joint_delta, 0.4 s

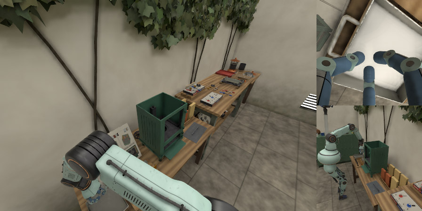R joints -22 59 82 -16 42 -145, 485 179 73, -8 -18 -98, -100 0 9, 16, tips 0 -16 146, 14 8 146, -14 8 146. Torso joints 287. Base. Head -45 34. Camera 34 147 897, 59 -59 -56, -71 -71 0

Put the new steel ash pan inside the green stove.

R508507487474470522499t500500500i500500500m500500500 B500500500 E501500
